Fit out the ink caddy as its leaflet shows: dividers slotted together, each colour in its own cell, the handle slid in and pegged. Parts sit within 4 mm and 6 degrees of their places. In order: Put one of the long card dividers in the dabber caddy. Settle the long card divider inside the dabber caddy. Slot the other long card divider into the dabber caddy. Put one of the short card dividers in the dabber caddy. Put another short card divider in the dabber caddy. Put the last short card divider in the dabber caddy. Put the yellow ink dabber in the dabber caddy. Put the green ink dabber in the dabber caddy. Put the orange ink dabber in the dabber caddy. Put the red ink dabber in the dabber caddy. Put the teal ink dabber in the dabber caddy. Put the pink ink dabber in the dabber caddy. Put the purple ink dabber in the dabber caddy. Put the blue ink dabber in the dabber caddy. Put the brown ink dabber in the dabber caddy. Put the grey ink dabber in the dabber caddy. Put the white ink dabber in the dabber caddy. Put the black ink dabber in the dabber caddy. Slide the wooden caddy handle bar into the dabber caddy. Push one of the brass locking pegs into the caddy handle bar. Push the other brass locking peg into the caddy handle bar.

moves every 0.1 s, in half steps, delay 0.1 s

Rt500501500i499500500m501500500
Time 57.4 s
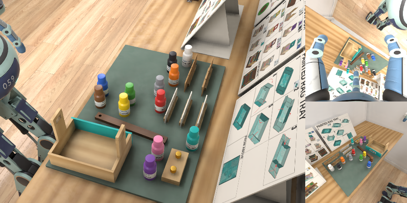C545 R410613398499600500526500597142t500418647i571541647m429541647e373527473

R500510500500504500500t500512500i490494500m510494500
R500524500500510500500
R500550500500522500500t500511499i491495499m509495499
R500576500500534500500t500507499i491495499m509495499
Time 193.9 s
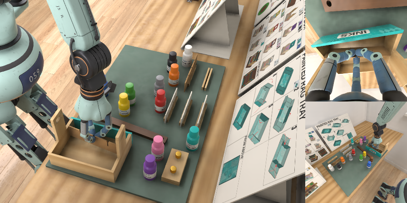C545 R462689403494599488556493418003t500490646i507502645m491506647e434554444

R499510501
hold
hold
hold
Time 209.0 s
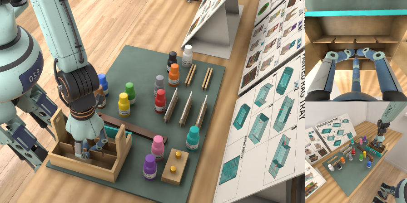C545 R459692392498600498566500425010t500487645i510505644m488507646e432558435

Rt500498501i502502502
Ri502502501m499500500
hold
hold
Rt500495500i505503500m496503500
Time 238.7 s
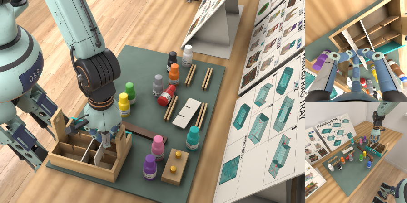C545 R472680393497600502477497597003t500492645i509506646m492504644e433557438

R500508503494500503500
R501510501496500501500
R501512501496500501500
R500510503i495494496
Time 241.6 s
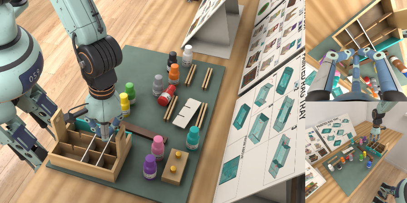C545 R473669394496600498493502600011t500487646i512507646m489506646e429550445

R568450546501542499500t500477500i520511500m479512500
R584478558501540499500t500474500i523513500m477513500
R588496562501536499500
R590500564501536499500
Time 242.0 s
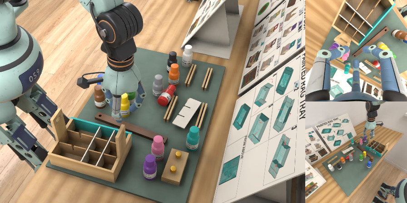C545 R488660404497600498524503597055t500463647i530517647m470517646e434550451

R588500562500536497500i503502500
R590500561500534497500
R588502562503534497500
R586508560502536496500
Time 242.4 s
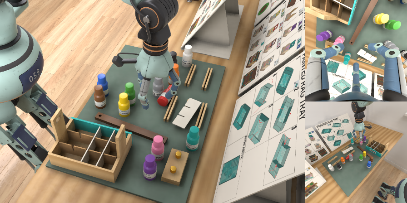C545 R508660418497600498548503587067t500458647i536521647m464520646e443556455

R584520558502540496500
R571544549500542497500
R547576533500544497500
R525598518502540496500
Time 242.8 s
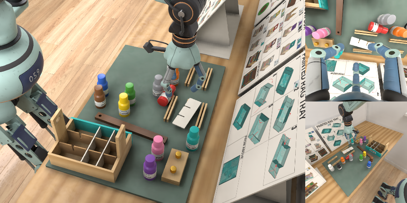C545 R524667429498600499573502569067t500458647i536521647m464520646e454567458

R507602504503534497500
R500594500501524499500
R500568497500512497500
R499538499
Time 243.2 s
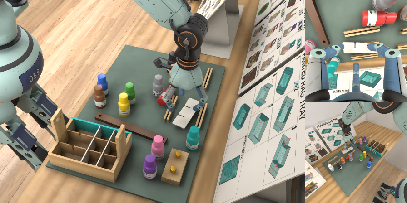C545 R526687431499600500586501551067t500458647i536521647m464520646e459577456

R497516500
hold
hold
hold
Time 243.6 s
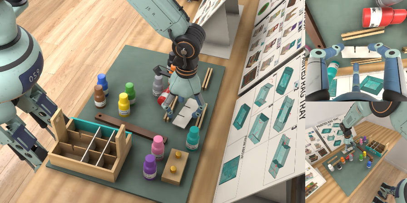C545 R526691431500600500586500551067t500458647i536521647m464520646e460578456

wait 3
R499506496500498500500
R497512494
R497516494500496500500
R496514496
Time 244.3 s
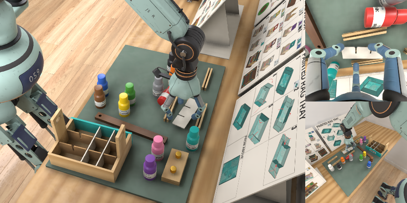C545 R526693430500600500585500552067t500458647i536521647m464520646e460579455

R497508497
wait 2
R500500500
R500504500
R500506500
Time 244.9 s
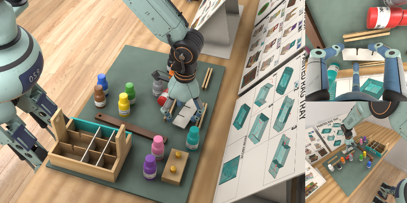C545 R525694429500600500585500553067t500458647i536521647m464520646e460579455

R500506500
R500506500
R500508500
R500508500
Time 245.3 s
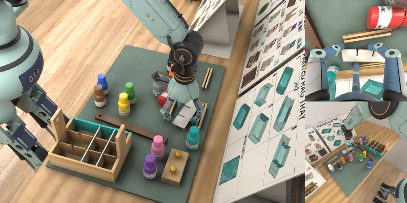C545 R525695429500600500585500553067t500458647i536521647m464520646e461580454

R500508500
R500506500
hold
hold
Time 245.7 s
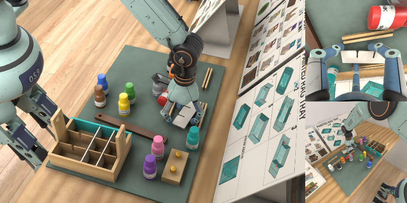C545 R525697429500600500585500553067t500458647i536521647m464520646e461581454

hold
Rt500505500i496497500m504498500
hold
Rt500505500i496498500m504498500
Rt500505500i496498500m504498500
Rt500502500i498499500m502499500
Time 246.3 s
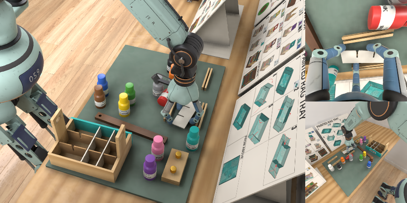C545 R525697429500600500585500553058t500464647i532518647m467519646e461581454

Rt500504499i494497499m506496499
Rt500504498i493497498m508495498
Rt500506499i492496498m509495498
Rt500505499m509495498
Ri494499499
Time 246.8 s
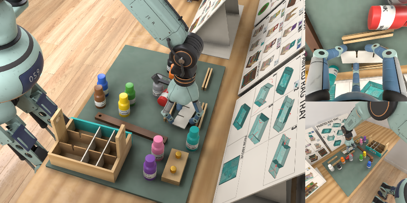C545 R525697429500600500585500553053t500467646i529515646m468518647e461581454

Ri494500499
R500498500i493501499
R500494500
R500492500m509496498
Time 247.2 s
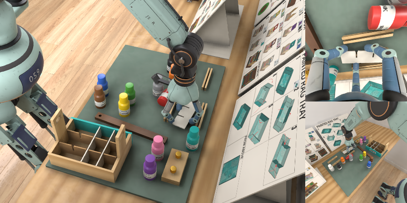C545 R525696429500600500585500553052t500468646i529515646m468518647e461581454

R500490500
R500486500i493501499
R500478500
R500474500i494497498m509496498
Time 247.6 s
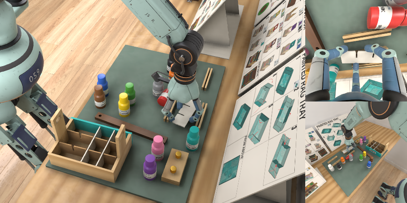C545 R525694429500600500585500553052t500468646i529516646m468518647e460580455

R500476500
R500484500
Rt500503499i494499499
R500498500i494500499
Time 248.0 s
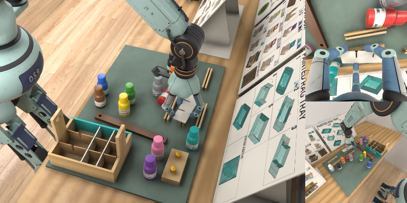C545 R525689429500600500585500553051t500468646i529514646m468518647e459577455

hold
hold
hold
R500486500500490500500i494501499m508494498
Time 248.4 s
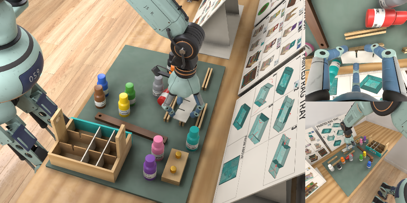C545 R525689429500600500585500553051t500468646i529514646m468518647e459577455

R500468500500478500500
R499444501500460500500
R493428501500446500500
R463444504501438501500
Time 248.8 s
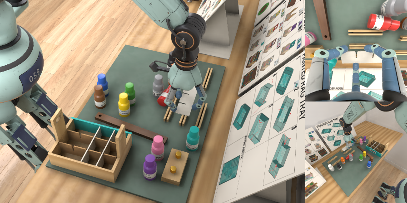C545 R525680430501600500571499570052t500468646i528515646m467518647e457573456

R430472510501434501500
R410490513500432500500
R405496512500432500500
R402500512501432501500
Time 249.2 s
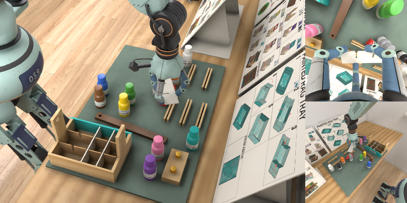C545 R507675432501600501522499597052t500468646i528515646m467518647e445557458

R402500512501432501500
R402500512500432500500
R403500514500434500500
R410500513500438500500
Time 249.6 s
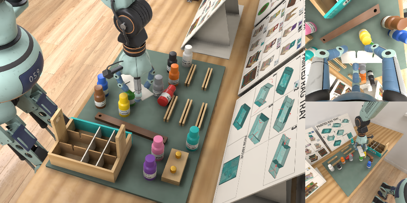C545 R485675435500600502472498596052t500468646i528515646m467518647e434547460

R422500510501446501500
R447506508500462503500
R473512503499480501500
R490510501500492500500
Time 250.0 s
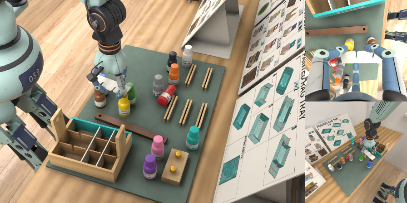C545 R473676437500600502445498584052t500468646i528515646m467518647e429543461

hold
hold
hold
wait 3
R501506499500498500500
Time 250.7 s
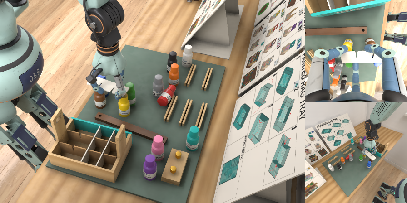C545 R473676437500600502444498583052t500468646i528515646m467518647e429543461

R503512497
R503512497501496499500
R501510499501496499500
R501506499
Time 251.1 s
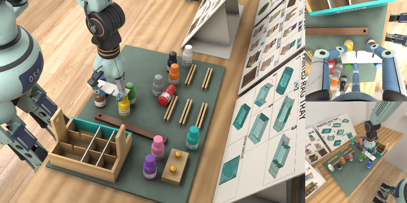C545 R473679436500600503442498582052t500468646i528515646m467518647e431545460

hold
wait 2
R499502501
hold
R500504500
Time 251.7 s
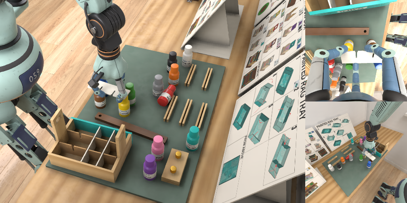C545 R473679436500600503442498582052t500468646i528515646m467518647e431545460

R500504500
R500504500
R500504500t500502499i494501499m510496497
R500504500
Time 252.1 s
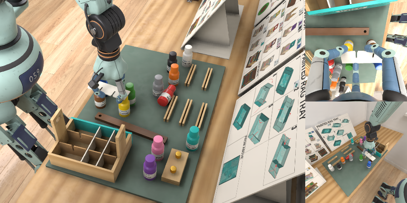C545 R473680436500600503442498582052t500468646i528515646m467518647e432545459

R500500500
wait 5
Rt500502500i496501500m507496499
Rt500501500i499500500m502499500
Rt500499500i501501500m499501500
Rt500496500i503502500m497502500
Rt500493500i506504500m496503500
Rt500491501i508506500m494504500
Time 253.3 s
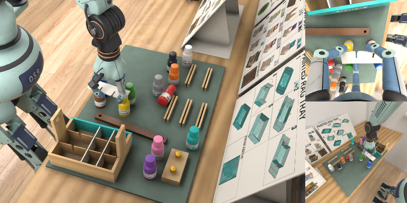C545 R473680436500600503442498582057t500466646i530517646m465520647e432545459

Ri506504500m498502500
hold
R500496500m502499500
R500486500
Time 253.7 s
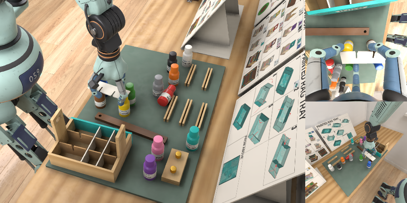C545 R473680436500600503442498582070t500458647i537521646m462522647e431545460

R500474500
R500464500
R500458500
R500462500
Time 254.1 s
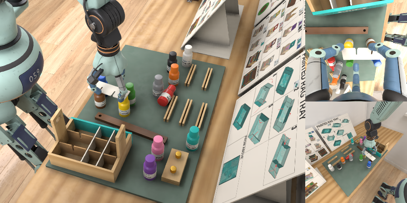C545 R473674437500600503442498582069t500458647i537521646m463521647e427542462

R500472500
R500486500
hold
hold
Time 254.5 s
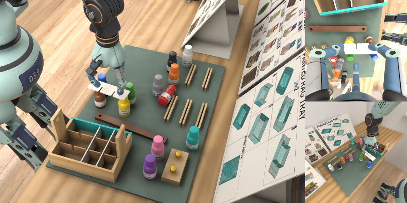C545 R473669437500600503442498582069t500458647i537521646m463521647e425540463

hold
hold
R501496501497504503500
R503490506493512504500t500506500i495497500m505497500
R502492514484526507500t500512500i490494500m511494500
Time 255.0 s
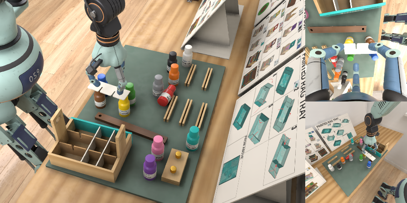C545 R474668437499600500446499584067t500459647i536521646m464521647e424540464

R502498520477536508500t500512500i490494500m511494500
R504502521471542508500t500512500i490494500m511494500
R504502521469544507500t500512500i490494500m511494500
R503500524467544503500t500512500i490494500m511493500
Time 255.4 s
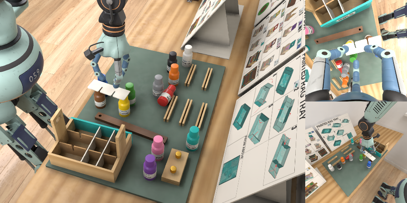C545 R474668440492598484468512594042t500472647i526515646m475515647e426539468

R505500523467544500500t500505500i491495500m505497500
R504502521466544499500t500504500i496498500m505497499
R504502521465542497500t500502499i499499499
R502502523465542495500t500506498i496498498m507496497
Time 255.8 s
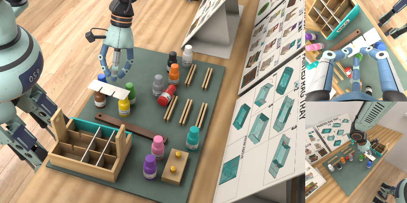C545 R474667445482590461503540592022t500482647i517510646m483509647e433543475

R504502521463540493500t500502499i497499499m503499499
R502504520461538490500t500504499i494497498m505497498
R504504521461536487500t500503499i494497498m504498498
R502504523462536486500t500498501i501501501m497501501
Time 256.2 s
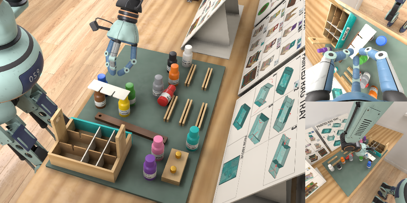C545 R475667449474578443531563572011t500486645i512507644m489507645e441548482

R501502521461534485500i503502502m496502502
R502502520460532483500
R502504520458530482500
R502506520457528480500
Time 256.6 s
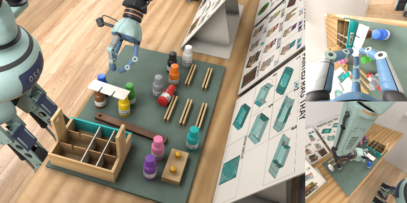C545 R475667452468564430551574545018t500483646i514509646m485508646e447554487

R504506519457526480500
R502510514457522477500
R500514508456520476500
R500518503456518476500
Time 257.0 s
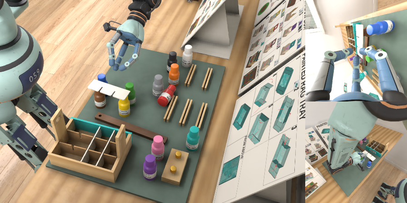C545 R476669456463542417570571505018t500483646i515509646m485509646e457567495

R500522500456516476500
R500526500454514474500
R499528501460510475500
R499532501474506484500
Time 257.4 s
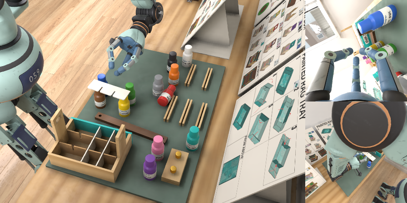C545 R476673456460523411580556479019t500483646i515509646m485509646e463578498

R500536500489502494500
R500524497
hold
hold
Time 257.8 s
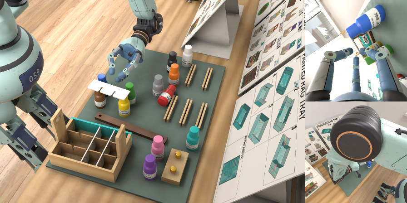C545 R476678455460518410582550473019t500483646i515509646m485509646e467588500

hold
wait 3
R496500490
R492502477
R491502473
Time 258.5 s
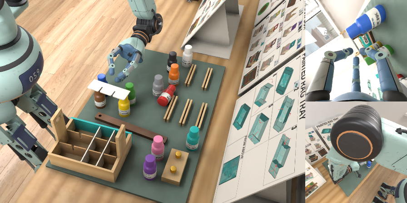C545 R475678454460518410582550473019t500483646i515509646m485509646e467588498

R491502476
R495502486
hold
R500500500
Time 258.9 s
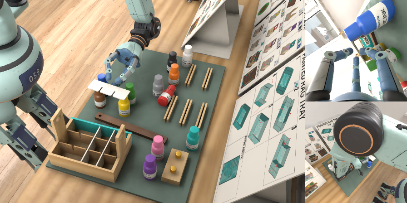C545 R474679450460518410582550473019t500483646i515509646m485509646e468587496

hold
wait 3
R499500496
R496502490499502499500
R495504486
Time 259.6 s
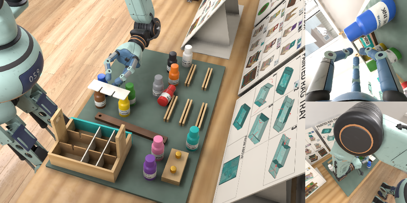C545 R473679449459518410582550473019t500483646i515509646m485509646e468587496

R493504484
R493504484499500501500
R495502489
R497502494
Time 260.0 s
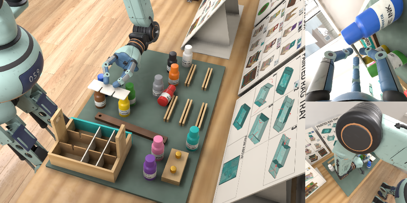C545 R472679446459517410582550472019t500483646i515509646m485509646e468588494

R500500497
hold
R500500500t500504500i497498500m504498500
hold
Rt500504500i496497500m504498500
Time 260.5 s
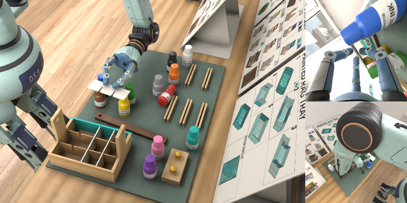C545 R472680445459517410582550472016t500484646i514508646m486508647e468588494

Rt500504500i496497500m504498500
Rt500502500i498499500m502499500
Rt500503499i496498498m505497498
Rt500504498i495497497m505497497
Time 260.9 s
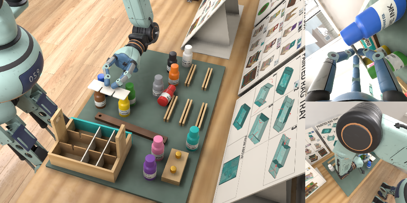C545 R472680445459517410582550472007t500488646i510506646m490506647e468588494

Rm505497497
hold
hold
R500494500
R500486500
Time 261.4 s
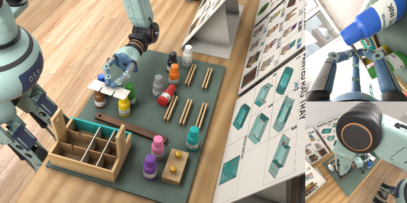C545 R472679445459517410582550472004t500490646i510506646m492504645e468587493

R500482500m503499499
R500482500
R500482500
R500478500
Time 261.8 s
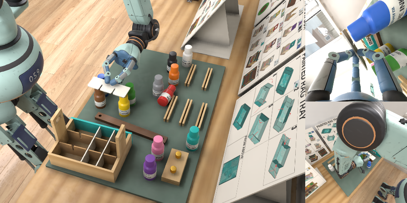C545 R472676445459517410582550472004t500490645i510506646m492503645e467584493

R499464499503500497500
R497454497509500495500
R496462493520500489500
R496478490529500487500i495497498m504499498
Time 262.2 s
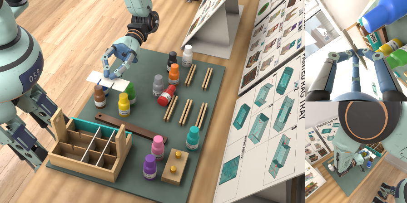C545 R471668445460523411584549475003t500490645i510505646m492503645e461572491

R495486489533500486500
R495488489536500486500
R495486489536500483500t500503499i495497497
R495486486536500483500i494497497m505499498
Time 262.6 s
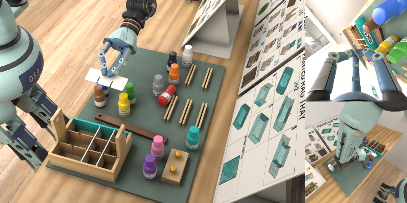C545 R470666443464548420589544487003t500490645i509505646m492503645e450557485

R495488486536500483500
R496488487534500484500
R495488489536500486500t500503498
R493488487536500486500
